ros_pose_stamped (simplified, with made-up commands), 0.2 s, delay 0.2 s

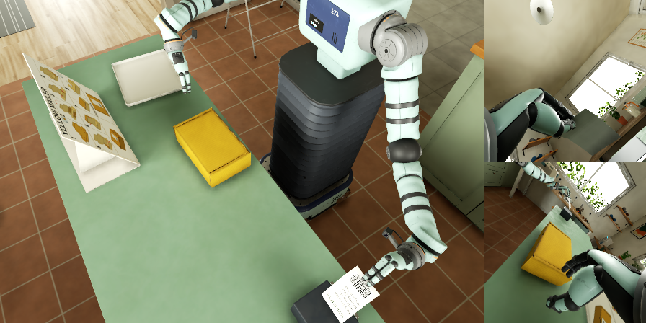R 514 -178 971, 2 8 -100, 30 95 9, 48, tips 13 9 105, 18 70 106, 3 69 106. L 455 639 988, 94 0 -34, -34 0 -94, 0, tips 12 -34 104, 18 -42 105, 3 -44 104. Base. Camera 802 668 1775, -29 -48 -83, -85 53 -1
right_pose: {position: {x: 0.5141, y: -0.1783, z: 0.9713}, orientation: {x: 0.150, y: 0.988, z: 0.043, w: 0.005}}
right_gripper: {position: 0.0480}
right_thumb: {thumb_x: 0.0126, thumb_y: 0.0089, thumb_z: 0.1045}
right_index: {index_x: 0.0176, index_y: 0.0696, index_z: 0.1057}
right_middle: {middle_x: 0.0030, middle_y: 0.0694, middle_z: 0.1057}
left_pose: {position: {x: 0.4551, y: 0.6390, z: 0.9880}, orientation: {x: -0.580, y: 0.579, z: -0.405, w: 0.405}}
left_gripper: {position: 0.0000}
left_thumb: {thumb_x: 0.0125, thumb_y: -0.0342, thumb_z: 0.1040}
left_index: {index_x: 0.0183, index_y: -0.0417, index_z: 0.1053}
left_middle: {middle_x: 0.0030, middle_y: -0.0444, middle_z: 0.1039}
base: {forward: 0.0000, left: 0.0000, turn_left: 0.000}

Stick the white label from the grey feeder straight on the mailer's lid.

right_pose: {position: {x: 0.5139, y: -0.1784, z: 0.9715}, orientation: {x: 0.150, y: 0.988, z: 0.042, w: 0.005}}
right_gripper: {position: 0.0482}
right_thumb: {thumb_x: 0.0127, thumb_y: 0.0086, thumb_z: 0.1045}
right_index: {index_x: 0.0176, index_y: 0.0698, index_z: 0.1057}
right_middle: {middle_x: 0.0030, middle_y: 0.0695, middle_z: 0.1056}
left_pose: {position: {x: 0.4543, y: 0.6404, z: 0.9880}, orientation: {x: -0.580, y: 0.579, z: -0.405, w: 0.405}}
left_thumb: {thumb_x: 0.0138, thumb_y: -0.0456, thumb_z: 0.0996}
left_index: {index_x: 0.0168, index_y: -0.0326, index_z: 0.1015}
left_middle: {middle_x: 0.0034, middle_y: -0.0415, middle_z: 0.1025}
